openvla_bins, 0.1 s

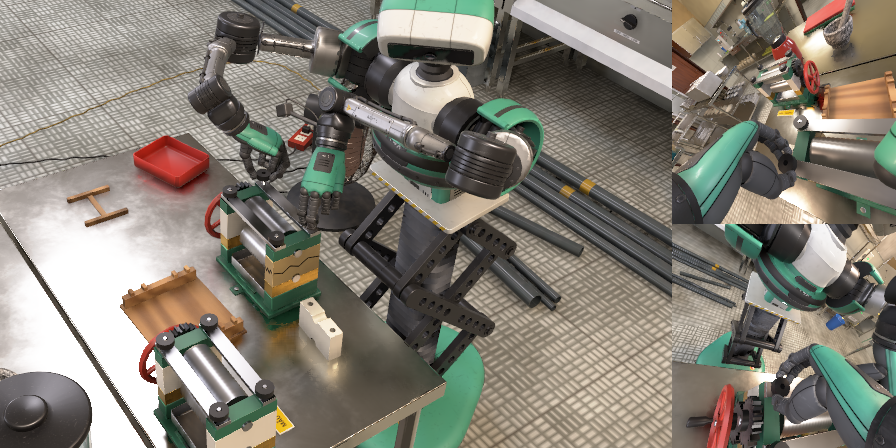R -149 -104 1690, -7 78 62, 98 -6 19, 21, tips 15 29 124, 24 66 125, 5 65 125, -10 43 56, -22 42 51. L -47 -15 1589, -8 78 62, 23 -59 78, 21, tips 15 -29 124, 24 -65 125, 6 -66 125, -10 -43 56, -22 -42 51. Base. Camera 1183, 7 -78 -62

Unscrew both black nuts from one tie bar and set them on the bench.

128 126 127 128 128 128 15 128 128 128 128 128 128 128 128 128 128 128 128 128 128 128 128 128 126 128 131 130 16 128 129 128 128 128 128 128 128 128 128 128 128 128 128 128 128 128 128
